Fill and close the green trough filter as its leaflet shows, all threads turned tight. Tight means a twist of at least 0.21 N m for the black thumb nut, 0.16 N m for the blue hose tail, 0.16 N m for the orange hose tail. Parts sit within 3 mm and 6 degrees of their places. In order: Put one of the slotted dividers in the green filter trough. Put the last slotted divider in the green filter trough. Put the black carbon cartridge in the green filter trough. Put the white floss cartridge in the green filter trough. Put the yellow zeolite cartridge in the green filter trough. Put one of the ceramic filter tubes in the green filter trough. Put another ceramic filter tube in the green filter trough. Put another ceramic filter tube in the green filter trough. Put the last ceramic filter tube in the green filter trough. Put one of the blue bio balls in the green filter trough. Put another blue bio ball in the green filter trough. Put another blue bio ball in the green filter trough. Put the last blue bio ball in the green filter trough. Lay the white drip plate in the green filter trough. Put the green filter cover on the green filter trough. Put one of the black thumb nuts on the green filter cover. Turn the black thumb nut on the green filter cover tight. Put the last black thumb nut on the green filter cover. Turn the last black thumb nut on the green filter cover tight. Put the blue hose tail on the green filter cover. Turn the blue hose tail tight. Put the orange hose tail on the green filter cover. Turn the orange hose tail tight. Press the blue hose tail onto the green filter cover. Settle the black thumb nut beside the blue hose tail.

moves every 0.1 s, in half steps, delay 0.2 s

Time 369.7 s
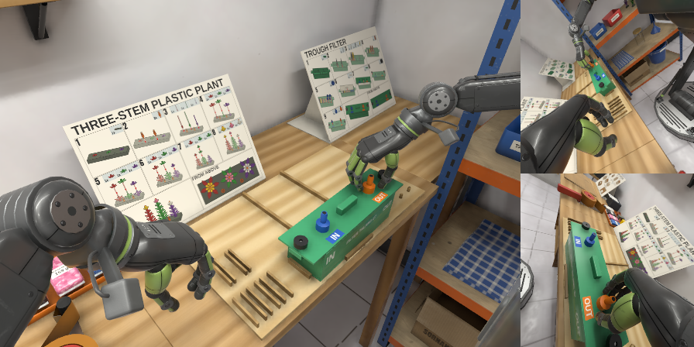C537 R561627407501600499401501485034t515522624i521571625m504571626r487571622l473573609e653560389 L474604320500600500427500432019t515470624i524436626m506435626r490460566l479461560e449561232

R501498498499398502500e422492540
R501496498500388500500
R501496498501384498500
R501498498501382498500e392496532
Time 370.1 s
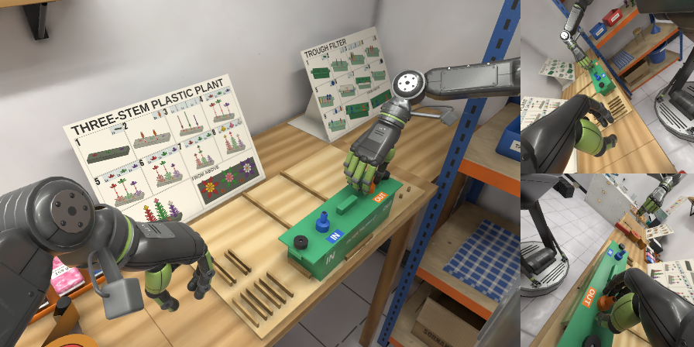C537 R561626407500600500435500424034t515522624i521571625m504571626r487571622l473573609e641557396 L474604321500600500427500432019t515470624i524436626m506435626r490460566l479461560e449562232

R500500500501382498500
R500498500501382498500e403494516
R501500498501382498500
R501502498501382498500e428486502
